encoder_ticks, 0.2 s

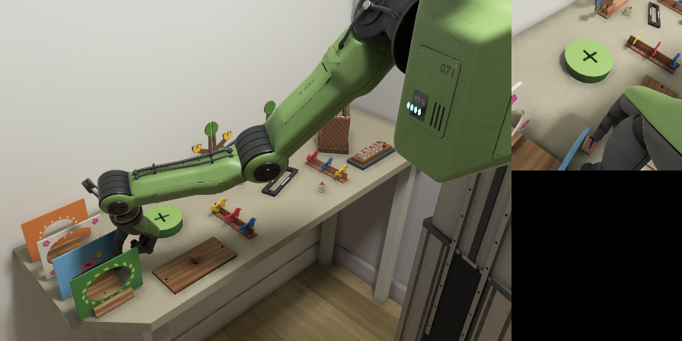R joints 28 20 55 -93 148, 508 -407 56, 38 -2 -93, -84 -41 -34, 19, tips 15 23 124, 15 71 125, 6 43 75, -10 40 66. Torso joints 831. Base. Camera 604 466 818, -36 -76 -54, -91 41 2
2361,2272,2677,985,3734,19,15,23,124,15,71,125,6,43,75,-10,40,66,831,0,0,2048

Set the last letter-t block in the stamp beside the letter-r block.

2354,2274,2652,1017,3735,19,15,23,124,15,71,125,6,44,74,-10,40,67,831,0,0,2048
